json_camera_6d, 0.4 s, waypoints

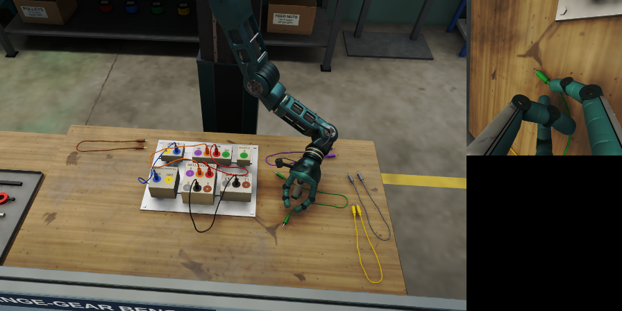R 182 157 1145, -33 91 24, 38 -11 92, 27, tips 0 30 107, 15 9 152, -16 9 153. Base. Camera 1866, 0 -63 -77
{"arm": {"position": [0.182, 0.157, 1.145], "rotation": [-0.865, -0.392, 0.314, 0.382, -0.107, 0.918], "gripper": 0.027, "thumb": [0.000, 0.030, 0.107], "index": [0.015, 0.009, 0.152], "middle": [-0.016, 0.009, 0.153]}, "base": [0.000, 0.000, 0.000]}

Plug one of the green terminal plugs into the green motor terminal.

{"arm": {"position": [0.174, 0.187, 1.156], "rotation": [-0.864, -0.389, 0.318, 0.383, -0.098, 0.919], "gripper": 0.026, "thumb": [0.000, 0.029, 0.106], "index": [0.015, 0.008, 0.152], "middle": [-0.015, 0.008, 0.152]}, "base": [0.000, 0.000, 0.000]}
